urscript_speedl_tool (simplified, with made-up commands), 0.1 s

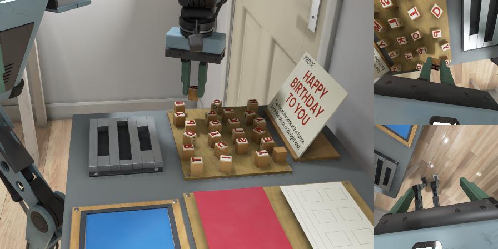R -301 300 564, 0 100 0, -59 0 -81, 110. L 29 420 862, 0 100 0, -96 0 27, 20. Base. Camera 493, 2 51 86, 100 -4 0

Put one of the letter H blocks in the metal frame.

right: speedl(in_tool([0.000, 0.000, 0.000, 0.00, 0.00, 0.00]), a=5)
right: rq_move(0)
left: speedl(in_tool([0.108, 0.015, -0.007, 0.00, 0.03, 1.89]), a=5)
left: rq_move(255)
set_base([0.000, 0.000, 0.00])
